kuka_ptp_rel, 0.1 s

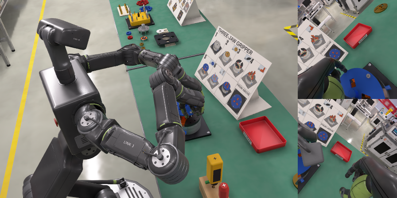R joints 109 70 -83 135 -104 96 -103, 389 -267 238, -1 1 -100, 96 -26 -1, 14, tips 15 26 124, 15 68 126, 6 43 74, -10 40 66, -22 39 60. L joints 80 2 -73 89 53 -90 56, 480 -112 142, -10 5 -99, -92 39 11, 47, tips 15 -5 125, 15 -89 125, 6 -45 63, -11 -43 56, -22 -42 51. Torso joints 361. Base. Camera -41 -980 1003, 27 73 -63, 89 -44 -12

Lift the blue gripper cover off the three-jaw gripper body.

R: GRIP(14.5)
L: PTP_REL {A1 -0.25, A2 0.20, A3 0.06, A4 -0.13, A5 0.65, A6 1.06, A7 -2.49}
L: GRIP(32.0)
